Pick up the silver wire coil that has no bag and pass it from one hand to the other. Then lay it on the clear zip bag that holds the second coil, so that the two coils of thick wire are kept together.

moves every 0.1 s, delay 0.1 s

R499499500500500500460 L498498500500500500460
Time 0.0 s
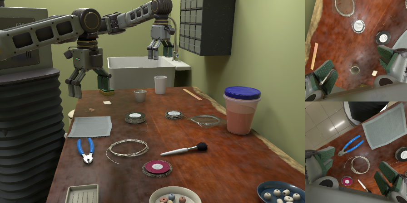C517 R450561466499600500557500582112e370525408 L509546570499600500443500418112e445509645

R501499499501503500460e502496501 L498499497500499500460
R505500498503508500460e500491499 L497501493500498500460
R511502496505513500460e501493500 L496504488500496500460
R515503495506516500461 L494505484500495499467
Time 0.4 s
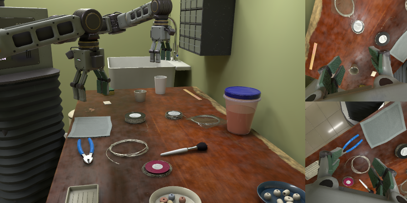C517 R452562465499600504566498575064e370522408 L508547567499600500445500416058e446508644

R518505495507517500500 L494507482500494499500
R520505495507517500500 L494507480500493500500
R521507494507517500500 L493509479500493500500
R521507494507517500500 L492509478500493500500
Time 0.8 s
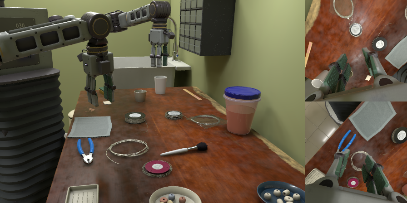C517 R461565463500599514582492556046e372525410 L506551559500600501454501411046e449505641

R521508494506517500500 L492508478499493500500
R520508494506517500500 L493508479499493500500
R520509494507518500500 L493508479499493500500
R520509494507518499500 L493508479500493499500
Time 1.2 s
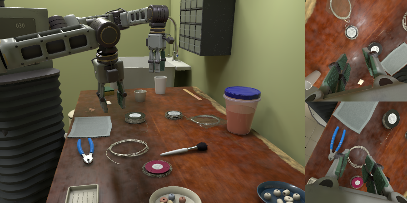C517 R471569461504597523594489533046e375528413 L504555550499600500463500407046e452503637

R519511494506517499500 L493508479500493499500e510490485
R518511494506517500500 L493508478500493500500e510488484
R518511495507517500500 L493508479499493500500
R518512495507518499500 L493509479499493500500
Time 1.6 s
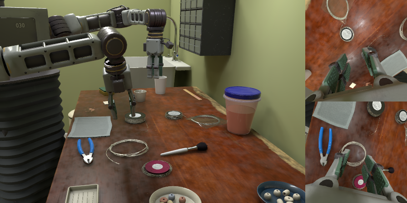C517 R479575459510595530599488507046e376531415 L501560541500600500473500404046e456499631

R517514495506518499500 L493509479499493500500
R516514495506517500500 L493508478500493500500
R515515496507517500500 L493508478500493499500
R514515496507517500500 L494508479500493499500
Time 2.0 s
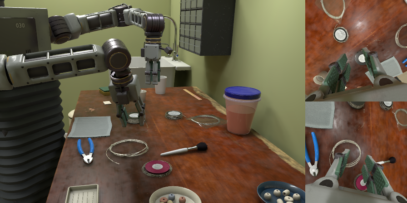C517 R487581457518592535597489480046e377535418 L499564532500600501483500401046e460497625

R512516496506518500500 L493508479499493500500
R510517496506518500500 L493508479499493500500e509493479
R509518497507517500500 L493508479500493500500
R507518497507517500500 L493508478500493499500
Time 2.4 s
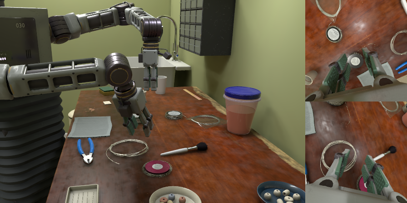C517 R492589455526589538589493455046e377540419 L497568523500600500494500400046e464494617

R505517498506518500500 L493508480499493500500
R503515499506518500500 L494506483499494500500
R501511500506515499500 L495504487500495500500
R499508500505512499500 L496502491500497499500
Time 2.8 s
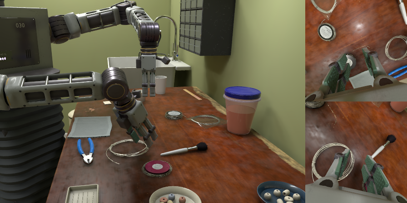C517 R494597455536585538575498434046e373545418 L495572515500600500503500400046e466493610

R499503499503508500500 L497501495
hold
R499498500500501500500
hold
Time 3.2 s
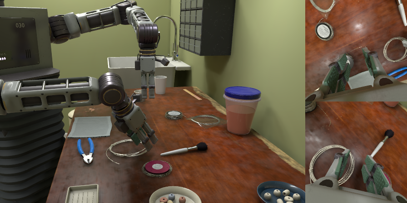C517 R494598455538584538570500429046e372547417 L495573514500600500504500400046e467493609

hold
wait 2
R497497500 L498497500
L498496500
hold
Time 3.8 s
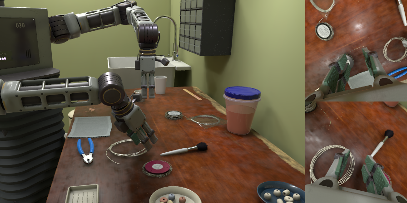C517 R494597455538584538570500429046e372546417 L495572514501600500504500400046e467493609

R498498500 L498498500
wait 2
R499500501
R498503501
R498504501
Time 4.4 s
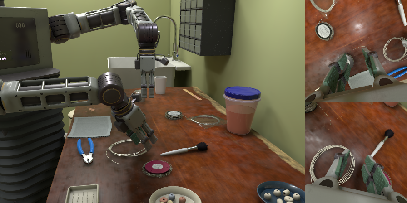C517 R494598455538584538570500429046e372547417 L495572514500600500504500400046e467493610

R498504501501500499500
R498503501
R498504501
R498504501
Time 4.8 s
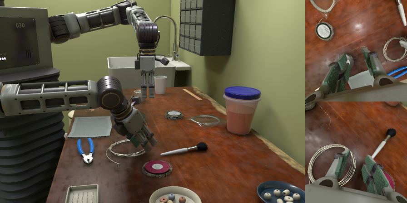C517 R494600455539584538570500429046e371548417 L495572514500600500504500400046e467493609

R498504502
R498504501
R499504500
R499504499
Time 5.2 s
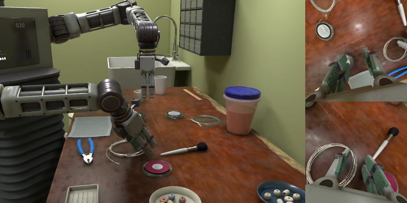C517 R493603456539584538570500429046e371549418 L495572514500600500504500400046e467493609

R499504500
R498504500
R498498500
hold
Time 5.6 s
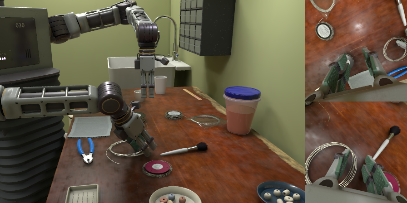C517 R493604456539584539570500429046e371549418 L494572514501600500504500400046e467493609

hold
hold
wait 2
R499498500500500500465
hold
